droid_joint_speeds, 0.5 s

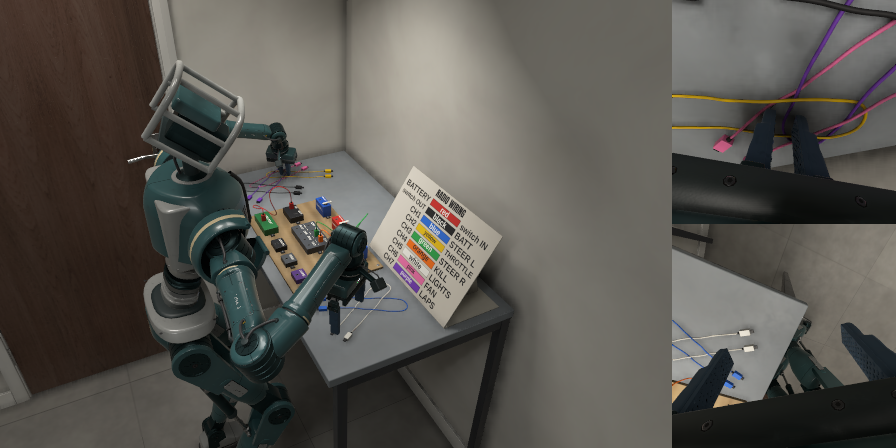R joints 113 102 -90 129 -78 111 -97, 259 -417 205, -1 1 -100, -81 -58 0, 110. L joints 78 74 -94 75 -105 64 -122, 481 582 16, 19 24 -95, -78 63 0, 18. Torso joints 394. Base. Camera -169 -1259 1109, 35 74 -57, 90 -43 -1

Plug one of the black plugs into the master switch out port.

[0.00, 0.00, 0.00, 0.00, 0.00, 0.00, 0.00, 0.00, 0.00, 0.00, 0.00, 0.01, -0.01, 0.00, 0.01, 0.92, 0.000, 0.000, 0.000, 0.000]
